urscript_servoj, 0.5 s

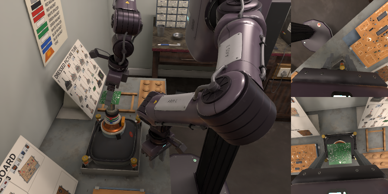R joints 102 -7 -111 93 -71 -4 14, 426 91 317, 26 -2 -97, -7 -100 0, 93. L joints 77 73 -127 126 -48 -29 -97, 254 283 159, 0 -1 -100, 76 66 0, 38. Torso joints 882. Base. Camera 322 775 834, -3 -79 -61, -100 3 2
servoj([1.7783, -0.1186, -1.9289, 1.6313, -1.2414, -0.0771, 0.2482]) # right
rq_move(40) # right
servoj([1.3483, 1.2810, -2.2115, 2.1908, -0.8461, -0.5091, -1.6933]) # left
rq_move(167) # left
set_torso([0.882])
set_base([0.000, 0.000, 0.0000])

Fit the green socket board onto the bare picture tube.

servoj([1.9058, 0.0460, -1.9605, 1.7986, -1.2328, 0.0807, 0.5378]) # right
servoj([1.3501, 1.2782, -2.2097, 2.1930, -0.8519, -0.5096, -1.6862]) # left
set_base([0.000, 0.000, -0.0003])
